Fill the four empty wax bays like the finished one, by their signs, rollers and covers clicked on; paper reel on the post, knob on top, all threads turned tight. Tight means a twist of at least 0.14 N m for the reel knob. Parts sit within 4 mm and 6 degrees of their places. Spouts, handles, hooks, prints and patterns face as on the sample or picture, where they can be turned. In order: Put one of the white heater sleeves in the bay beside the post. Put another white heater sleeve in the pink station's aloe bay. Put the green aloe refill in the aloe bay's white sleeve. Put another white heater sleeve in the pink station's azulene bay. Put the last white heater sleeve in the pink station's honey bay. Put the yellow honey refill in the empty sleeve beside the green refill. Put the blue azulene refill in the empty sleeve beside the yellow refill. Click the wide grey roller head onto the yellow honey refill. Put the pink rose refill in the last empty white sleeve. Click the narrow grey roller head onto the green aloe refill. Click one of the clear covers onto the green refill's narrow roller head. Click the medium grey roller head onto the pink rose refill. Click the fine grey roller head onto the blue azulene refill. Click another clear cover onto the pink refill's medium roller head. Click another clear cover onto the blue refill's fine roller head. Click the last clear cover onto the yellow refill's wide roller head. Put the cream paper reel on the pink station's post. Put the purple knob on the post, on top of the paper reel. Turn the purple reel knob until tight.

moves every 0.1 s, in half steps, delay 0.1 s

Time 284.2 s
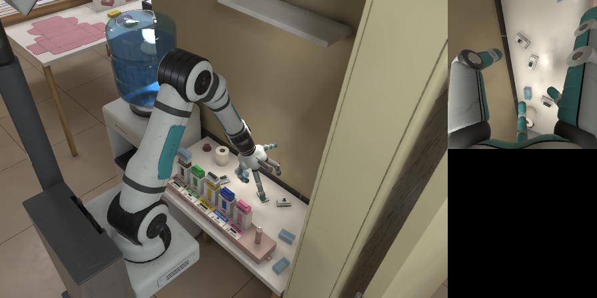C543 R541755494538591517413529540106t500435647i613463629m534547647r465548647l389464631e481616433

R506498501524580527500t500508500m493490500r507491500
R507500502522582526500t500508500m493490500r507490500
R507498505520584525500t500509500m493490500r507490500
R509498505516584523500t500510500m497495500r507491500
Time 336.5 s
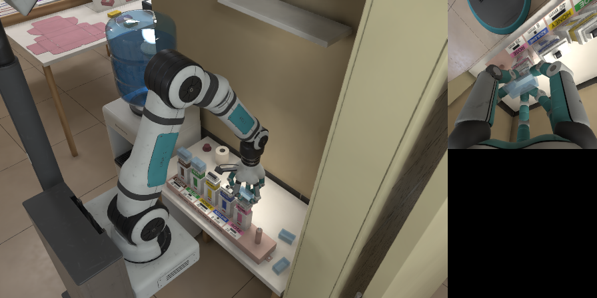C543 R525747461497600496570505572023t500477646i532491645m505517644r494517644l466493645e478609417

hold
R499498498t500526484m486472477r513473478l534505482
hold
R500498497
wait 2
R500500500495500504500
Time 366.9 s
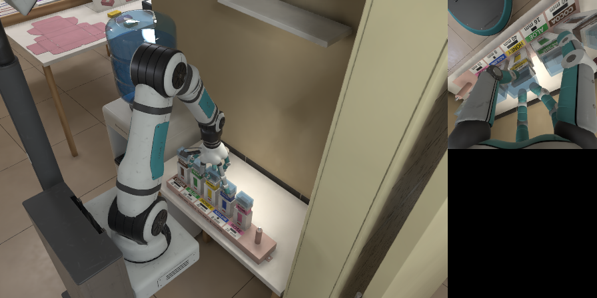C543 R497752488503600505567494574028t500478646i589471645m513518646r487518646l405469643e468610427

R500514497
R499518496
R499520496m487482488r513483488
R500518497
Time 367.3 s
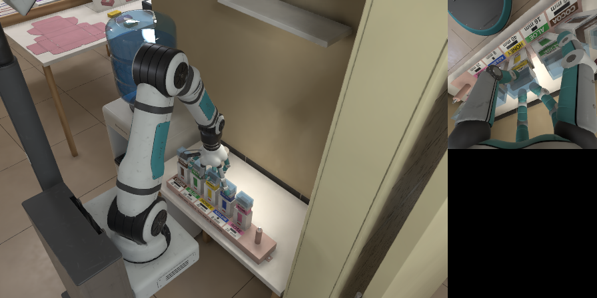C543 R497754488504600505567494574027t500478646i589471645m513517645r488517645l405469643e469611429

R500518497
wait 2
R500506497t500512494m494490495r505490495l497499498
R500496497t500499500m500499500r500499500l499500500
R500496497m501500500r499500500
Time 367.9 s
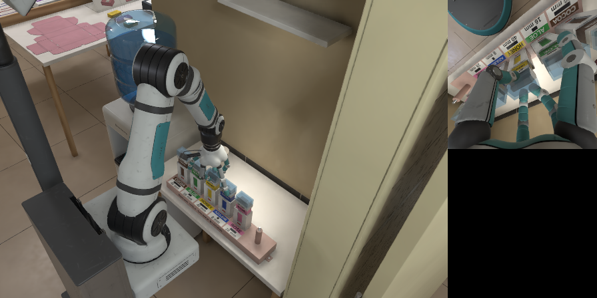C543 R497754488504600505567494574027t500479645i589471645m511519645r489519645l405469643e469611429

Rm501500500
Rt500500499m501500499r500500499
Ri502499499m501501500r499501500
Rt500495500i506498497m504505500r496505500l496498497
Rt500492501i512496494m506506501r493506501l490496493
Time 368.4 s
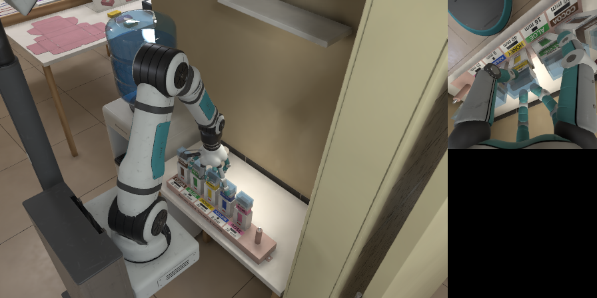C543 R497754488503600505567494574032t500476645i589471644m512521646r488521646l405469643e469611429

Ri517495490l488496491
Rt500497501m503502500l488496491
Ri511496491r499500500l492497493
R500496497i507497494m501500500l493498494
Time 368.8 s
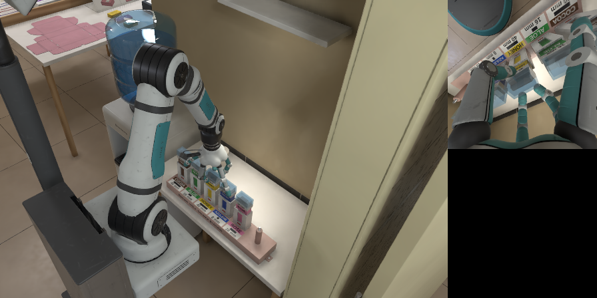C543 R497754488504600505567494574047t500469646i607466634m518526646r482526647l393465634e469611428

R500486497i506498495l496499497
R500472497t500497500m502502500r499502500l496499496
R500460497t500494500m504505500r496505500
R500454503t500491500m505507500r494507500
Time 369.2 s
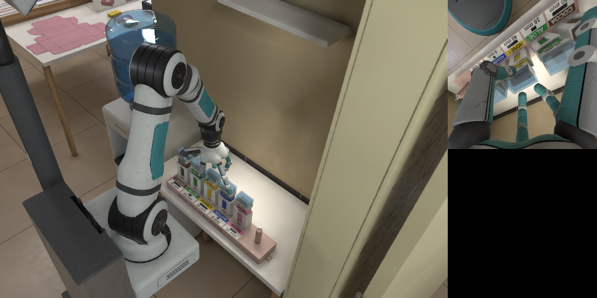C543 R497750488504600505567494574049t500468646i613463629m519526646r481526646l389464631e468610426

R503466523t500491500m506508500r494508500
R507484549498502501500
R512496581497504503500
R515500604498506501500
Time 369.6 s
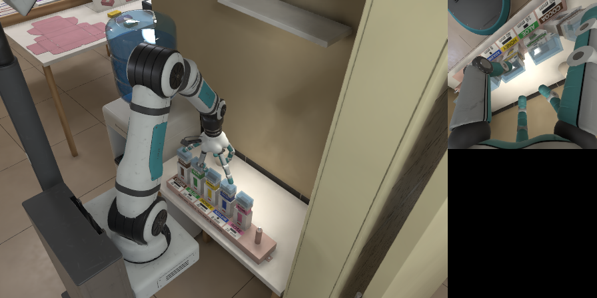C543 R498744496503600504568495573068t500458646i613463629m525534646r475534647l387463629e467609426

R516514614498506501500
R515530617500506503500
R517554615500506503500
R517574613498506501500
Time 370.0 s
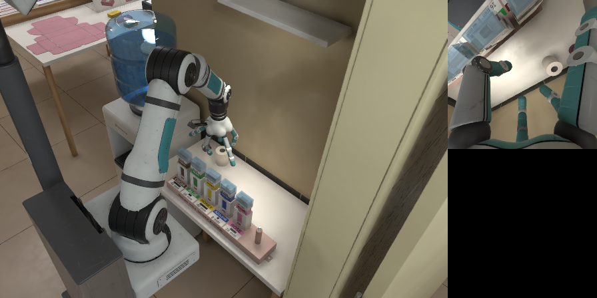C543 R502751526501600501572498570070t500457646i613463629m525535646r475535647l387463629e474625449

R513584608498506501500
R513582598501506502500
R509568570
R506550542503502500500
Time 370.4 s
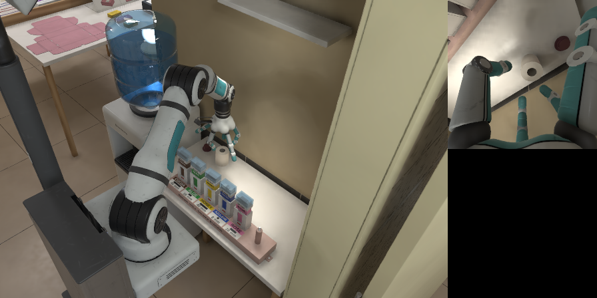C543 R505767545500600499574501567070t500457646i613463629m525535646r475535647l387463629e478644464

R502526519
R501510504
R500502497
hold
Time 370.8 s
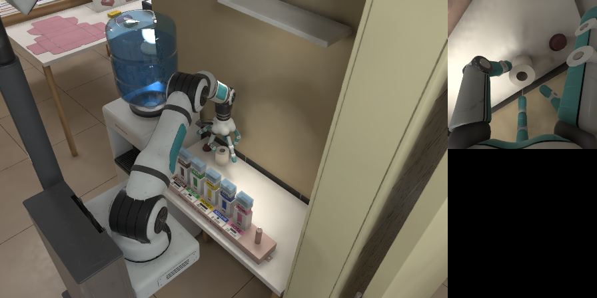C543 R506773550500600500575500567070t500457646i613463629m525535646r475535647l387463629e479653469

hold
hold
R500504497
R500514497
R499522498
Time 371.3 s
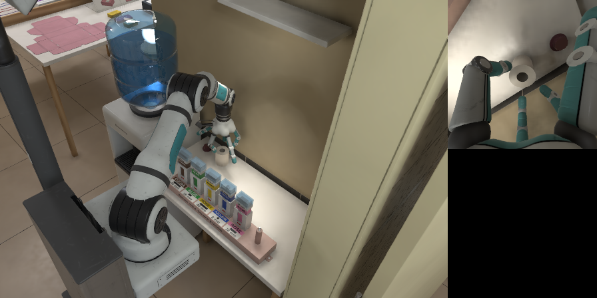C543 R506775549500600500575500567070t500457646i613463629m525535646r475535647l387463629e479654470

R499526498
R499526496
R499522496t500501500m500499500r501499500
R500514497t500504500m498496500r503496500
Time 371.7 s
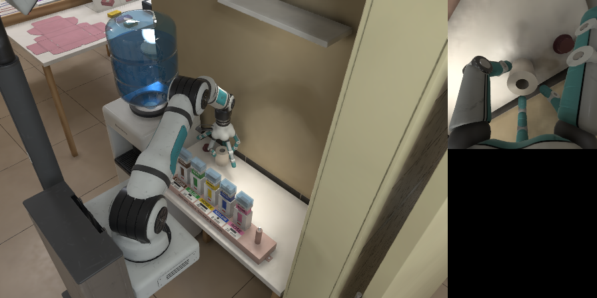C543 R505780549500600500575500567070t500457646i613463629m525535646r475535647l387463629e479657471

R500508497
Rt500504500m497497500r503496500
Rt500504500m497497500r503496500
Rt500504500m497497500r503496500
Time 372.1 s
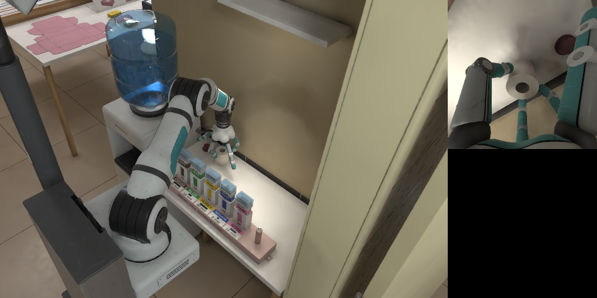C543 R506782550500600500575500567060t500463646i613463629m523531646r478530647l387463629e479658471

Rt500504500m498497500r503496500
Rt500504500m498497500r503496500
Rt500499500m501500500r500499500
Rt500504498i499500501m498497499r503496498l502501502
Rt500510496i496501504m495493497r506493496l505502505
